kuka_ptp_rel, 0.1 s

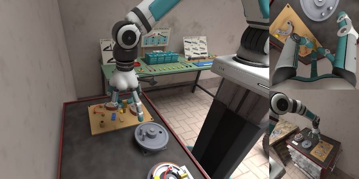R joints 7 40 90 0 50 -2, 648 -73 145, 0 0 -100, 100 -8 0, 16, tips 0 -15 132, 90 -29 145, 10 13 133, -10 13 133, -89 -29 145. Torso joints 881. Base. Camera 811 324 476, -39 -76 -52, -90 43 5

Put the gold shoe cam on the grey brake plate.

PTP_REL {A1 -1.48, A2 -2.39, A3 5.00, A4 0.01, A5 -2.61, A6 1.46}
GRIP(1.1)
